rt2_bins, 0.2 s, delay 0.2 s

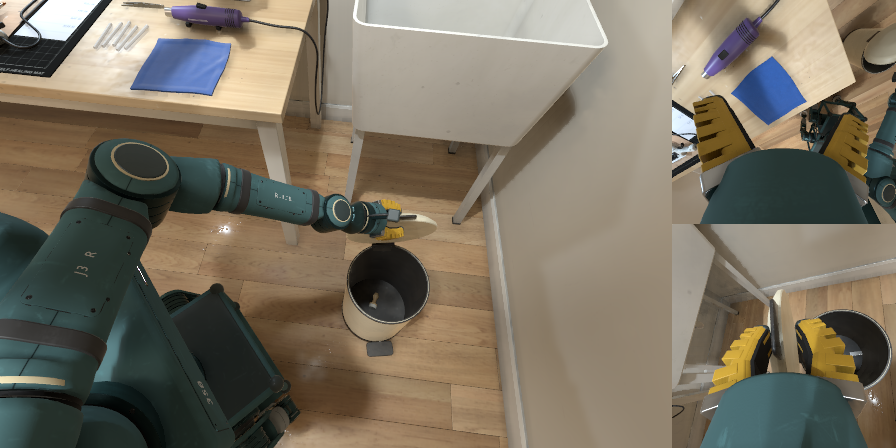R 652 -30 610, 76 -30 -57, -53 -80 -29, 28. L 582 514 1012, 0 0 -100, 0 -100 0, 87. Camera 300 -224 1281, 31 36 -88, 79 -62 3

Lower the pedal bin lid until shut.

0 125 122 127 130 123 124 180 128 128 128 128 128 128 1
